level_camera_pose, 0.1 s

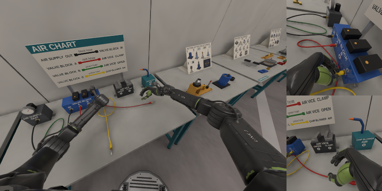R -7 524 523, -69 71 -14, -20 0 98, 28, tips 15 25 124, 24 68 125, 6 68 125, -10 40 66, -22 39 60. L -370 578 495, -12 68 72, 85 -30 43, 1, tips 13 -36 125, 24 -52 125, 6 -51 126, -10 -40 64, -21 -39 57. Base. Camera 630, 0 70 71, 100 0 0
R498631381431571486480500598028t500500500i500500500m500500500r500500500l500500500 L408645374488568572585470543001t500500500i500500500m500500500r500500500l500500500 B500500500

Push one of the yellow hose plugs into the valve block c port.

Rr500500499 L407644376487567574585469543000t503488496i499503499m500506498
